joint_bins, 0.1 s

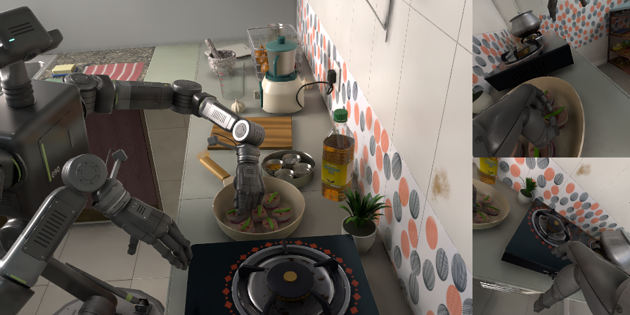R joints 69 59 -40 131 -118 101 -124, 434 -245 984, 0 0 -100, 100 0 0, 96, tips 15 -12 123, 21 106 124, 4 106 125, -13 107 122, -28 104 102. L joints 74 39 -75 83 111 -55 -34, 518 81 826, -20 -24 -95, -39 91 -15, 2, tips 18 -33 107, 18 -57 109, 7 -43 71, -9 -41 63, -21 -40 57. Torso joints 225. Base. Camera 763 -859 1631, -21 81 -54, 98 20 -7

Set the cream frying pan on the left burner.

128 128 128 128 128 128 128 255 128 128 128 128 128 128 128 128 128 128 128 128 128 128 128 131 129 129 130 128 126 132 33 128 130 128 128 126 128 128 128 129 128 128 129 128 128 129 128 128 128 128
